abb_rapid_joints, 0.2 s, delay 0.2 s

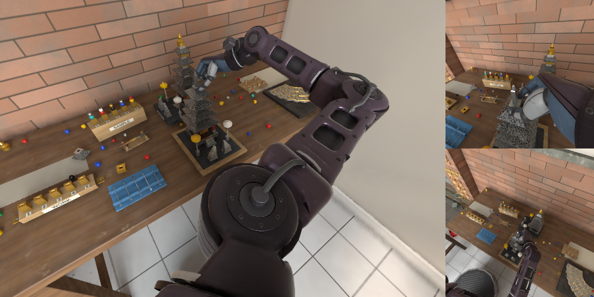R joints 99 126 -89 93 120 -54 12, 274 -563 1012, 45 51 -73, 76 -64 3, 9, tips 13 23 104, 13 52 105, 6 37 55, -8 35 49, -18 35 45. Torso joints 611. Base. Head -75 49. Camera 69 -79 1330, 17 -63 -75, -97 -26 0
MoveAbsJ [98.9,125.8,-89.3,93.1,120.2,-53.8,11.9], vmax, fine, tool0;
g_MoveTo 8.6;
Set_thumb [12.9,23.3,104.4];
Set_index [12.9,52.1,105.3];
Set_middle [5.7,37.0,55.4];
Set_ring [-8.0,35.2,49.4];
Set_little [-17.7,34.6,44.8];
Set_torso [611.4];
Set_base [0.0,0.0,0.0];
Set_head [-75.1,48.8];

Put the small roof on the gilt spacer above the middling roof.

MoveAbsJ [99.0,125.8,-89.4,93.1,120.2,-53.7,11.9], vmax, fine, tool0;
g_MoveTo 16.8;
Set_thumb [13.1,16.3,104.4];
Set_index [12.5,60.8,105.4];
Set_middle [5.6,37.1,55.6];
Set_ring [-8.1,35.2,49.4];
Set_little [-17.3,34.6,45.0];
Set_base [0.1,-0.1,0.0];
